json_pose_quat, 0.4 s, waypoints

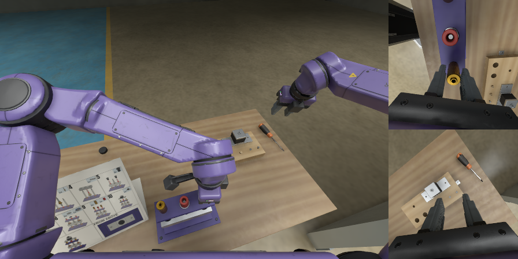R 546 -331 313, 34 -6 -94, -17 -98 0, 38. L 265 -34 248, 0 0 -100, 100 2 0, 31. Base. Head 0 50. Camera 127 0 702, 64 0 -77, 0 -100 0
{"right": {"position": [0.546, -0.331, 0.313], "rotation": [0.015, 0.981, -0.086, 0.173], "gripper": 0.038}, "left": {"position": [0.265, -0.034, 0.248], "rotation": [0.001, 0.700, 0.714, 0.001], "gripper": 0.031}, "base": [0.000, 0.000, 0.000], "head": [-0.001, 0.872]}

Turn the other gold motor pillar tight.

{"left": {"rotation": [0.002, 0.688, 0.726, 0.001], "gripper": 0.018}}
